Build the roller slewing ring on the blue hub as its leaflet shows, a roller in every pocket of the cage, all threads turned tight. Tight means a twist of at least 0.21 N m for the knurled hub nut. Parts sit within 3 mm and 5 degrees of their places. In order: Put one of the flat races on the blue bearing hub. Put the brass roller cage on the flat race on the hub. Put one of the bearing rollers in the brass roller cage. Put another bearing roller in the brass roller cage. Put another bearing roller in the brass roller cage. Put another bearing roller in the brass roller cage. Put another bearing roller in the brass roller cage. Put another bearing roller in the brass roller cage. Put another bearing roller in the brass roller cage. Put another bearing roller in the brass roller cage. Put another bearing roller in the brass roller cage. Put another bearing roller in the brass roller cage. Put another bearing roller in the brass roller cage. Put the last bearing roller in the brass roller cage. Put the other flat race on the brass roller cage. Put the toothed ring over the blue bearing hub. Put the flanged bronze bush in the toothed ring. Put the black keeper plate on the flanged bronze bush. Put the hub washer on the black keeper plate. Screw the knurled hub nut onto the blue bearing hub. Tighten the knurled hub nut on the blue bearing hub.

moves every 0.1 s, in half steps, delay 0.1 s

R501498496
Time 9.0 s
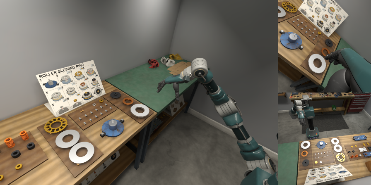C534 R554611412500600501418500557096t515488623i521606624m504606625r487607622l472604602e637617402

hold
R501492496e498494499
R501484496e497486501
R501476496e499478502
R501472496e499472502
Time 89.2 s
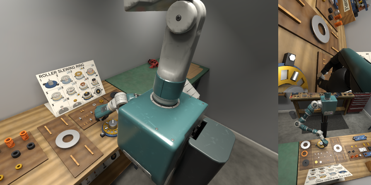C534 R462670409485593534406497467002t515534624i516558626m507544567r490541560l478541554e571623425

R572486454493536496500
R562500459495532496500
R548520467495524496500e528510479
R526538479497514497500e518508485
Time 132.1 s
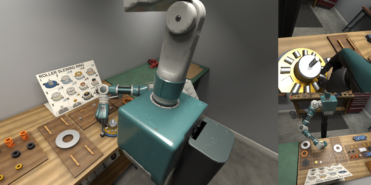C534 R467679411512599499496499400002t514535624i516559625m507544567r490541559l479540554e538620429

R497502497500500487500
hold
hold
hold
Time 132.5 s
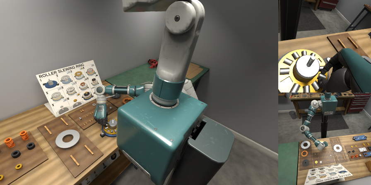C534 R467679411518598498496499400002t515535624i516559625m507544567r490541559l479540554e535620429

hold
hold
hold
hold
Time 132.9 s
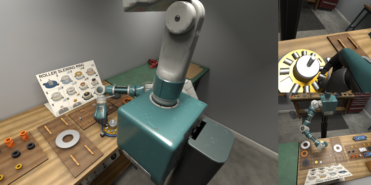C534 R467679411518598498496499400002t515535624i516559625m507544567r490541559l479540554e535620429

hold
hold
hold
hold
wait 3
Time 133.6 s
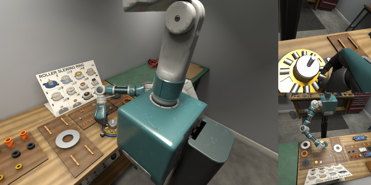C534 R467679411518598498496499400002t515535624i516559625m507544567r490541559l479540554e535620429

hold
hold
hold
Rt501503500i500496499
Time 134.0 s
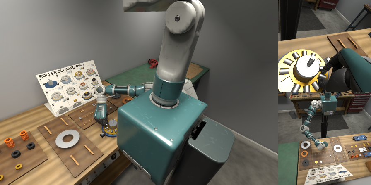C534 R467679411518598498496499400002t515535624i516559625m507544567r490541559l479540554e535620429

Rt500501500i500499500
Rt500499500i500501500
Rt500498500i500502500
Rt500497500i500503500
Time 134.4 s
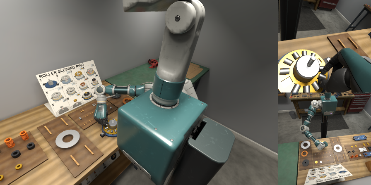C534 R467679411518598498496499400002t515535624i516560626m507544567r490541559l479540554e535620429

Rt501496500i500504500
Rt501495500i500505500
Rt501495500
Rt501494501i499506501
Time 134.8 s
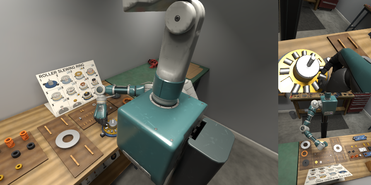C534 R467679411518598498496499400003t514534623i516561625m507544567r490541559l479540554e535620429

Rt501494501i499506501
R501496498t501493502i499507502
R497482497
R494468504501502498500t502493502i499507502
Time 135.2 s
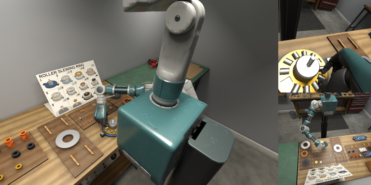C534 R467678411518598498496499400006t515532623i516563625m507544567r490541559l479540554e535619429

R492466525501512498500t501496501i499504500
R493474548500522500500t500501500i500498499m500499503r500500502l500500502
R498490571500530500500i500496499m500499505r500500503l501498503
R503500583501534498500t499502500m500500505r500500504
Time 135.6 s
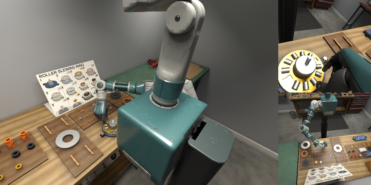C534 R465672418518598496485499401013t516528625i515567626m507543568r490541560l478540554e536617431

R505506590501536498500m499500505r500501503l501499503
R503506589500536500500m499500502r500500502
R504506587500538500500m500500502r500500502
R506508586501538498500l500500501e489482507
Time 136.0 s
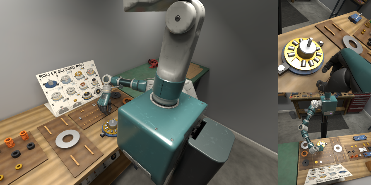C534 R466674437518598491460499408010t515529625i515565625m506543573r490542564l479539558e537615432

R505508588501536498500l500500501
R504508579503532499500r500499501
R502518553502522501500l500501501
R502522528502512501500r500499501
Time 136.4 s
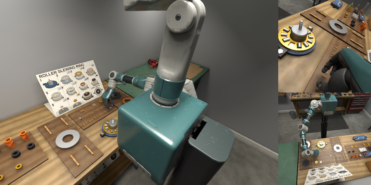C534 R467676454516598486439499421010t515529625i515564625m507543574r490541565l479538559e533612433

hold
R501502498
hold
hold
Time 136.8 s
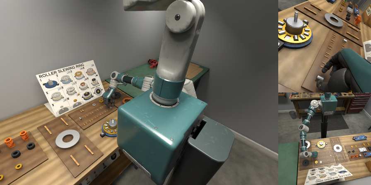C534 R467679456516598486436499423010t515529625i515564625m507543574r490540566l479539560e532612432

hold
R501512496t500502500i500499500
R501524496t500506500i500495500
R500522494
Rt500506500i501495500
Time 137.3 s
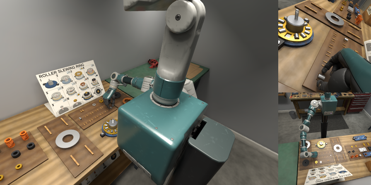C534 R467682456516598486436499423006t515532625i515562626m507543574r490540566l479539560e530613431

R501502496t500505499i501496499
Rt500508497i501494498m500500498r500500498l500500498
Rm500500497r500500497
Rt500508498i501493498m500500497l501500497
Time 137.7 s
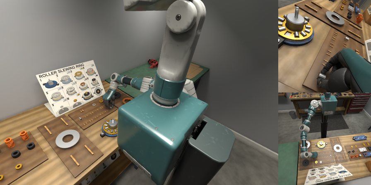C534 R467682456516598486436499423002t516534625i516560625m507543573r490540565l478539559e529613431

Rm500500497r500500497
Rt500507499m500500497r500500497l501501498
Rm500500497l500500498
R502496494
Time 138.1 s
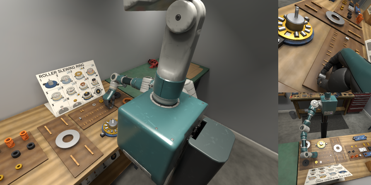C534 R467682456516598486436499423002t516535625i516559625m507544569r490540561l479540556e529613431

R502484494m500500498r500501498l500501498
R502470494500502500500t500506498i500495499
R506470487502512501500t500505498r500501499
R512478475504524499500r500501501l500500501
